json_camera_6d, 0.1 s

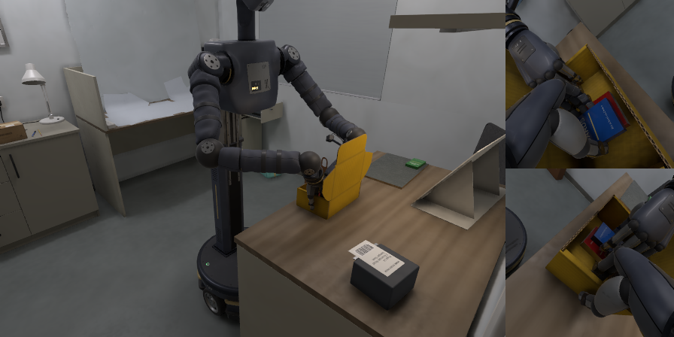R 221 130 1094, -2 92 38, 62 -29 73, 4, tips 15 33 124, 21 53 125, 4 51 123, -13 49 122, -28 88 110. L 299 85 1167, 1 90 43, 74 -29 60, 54, tips 15 -3 125, 21 -72 126, 4 -71 125, -12 -71 122, -27 -67 109. Base. Camera 1442, -1 -90 -43
{"right": {"position": [0.221, 0.130, 1.094], "rotation": [-0.786, -0.251, 0.565, 0.617, -0.287, 0.733], "gripper": 0.004, "thumb": [0.015, 0.033, 0.124], "index": [0.021, 0.053, 0.125], "middle": [0.004, 0.051, 0.123], "ring": [-0.013, 0.049, 0.122], "little": [-0.028, 0.088, 0.110]}, "left": {"position": [0.299, 0.085, 1.167], "rotation": [-0.670, -0.312, 0.673, 0.742, -0.292, 0.603], "gripper": 0.054, "thumb": [0.015, -0.003, 0.125], "index": [0.021, -0.072, 0.126], "middle": [0.004, -0.071, 0.125], "ring": [-0.012, -0.071, 0.122], "little": [-0.027, -0.067, 0.109]}, "base": [0.000, 0.000, 0.000]}

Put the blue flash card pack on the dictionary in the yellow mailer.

{"right": {"position": [0.219, 0.137, 1.096], "rotation": [-0.787, -0.255, 0.562, 0.617, -0.282, 0.735], "gripper": 0.000, "thumb": [0.016, 0.051, 0.118], "index": [0.020, 0.041, 0.121], "middle": [0.004, 0.048, 0.122], "ring": [-0.012, 0.047, 0.121], "little": [-0.027, 0.089, 0.110]}, "left": {"position": [0.299, 0.086, 1.166], "rotation": [-0.670, -0.314, 0.673, 0.742, -0.293, 0.603], "gripper": 0.053, "thumb": [0.015, -0.002, 0.125], "index": [0.021, -0.073, 0.126], "middle": [0.004, -0.072, 0.125], "ring": [-0.012, -0.072, 0.122], "little": [-0.027, -0.068, 0.109]}, "base": [0.000, 0.000, 0.000]}
